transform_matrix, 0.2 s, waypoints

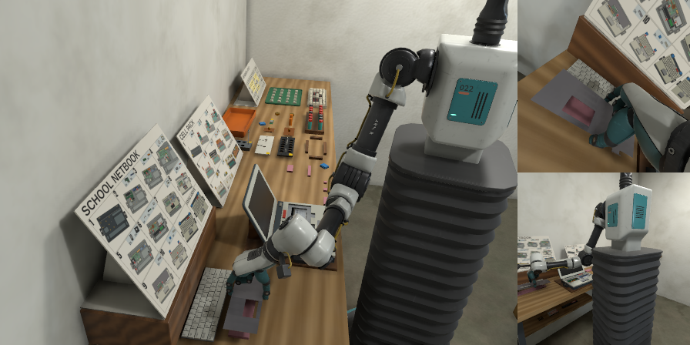R 461 -417 49, 0 -1 -100, 26 -97 1, 50, tips 15 2 124, 15 89 125, 6 45 63, -10 42 57, -22 42 51. Base. Camera 1120 -148 810, -81 -31 -50, -38 93 3
matrix: 0.967 0.255 0.002 0.461 0.255 -0.967 -0.009 -0.417 -0.001 0.009 -1.000 0.049; gripper: 0.050; thumb: 0.015 0.002 0.124; index: 0.015 0.089 0.125; middle: 0.006 0.045 0.063; ring: -0.010 0.042 0.057; little: -0.022 0.042 0.051
base: 0.000 0.000 0.000

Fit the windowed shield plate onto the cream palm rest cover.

matrix: 0.965 0.264 -0.008 0.423 0.264 -0.965 0.000 -0.399 -0.008 -0.002 -1.000 0.077; gripper: 0.035; thumb: 0.016 0.015 0.125; index: 0.016 0.077 0.126; ring: -0.010 0.043 0.056; little: -0.021 0.042 0.051
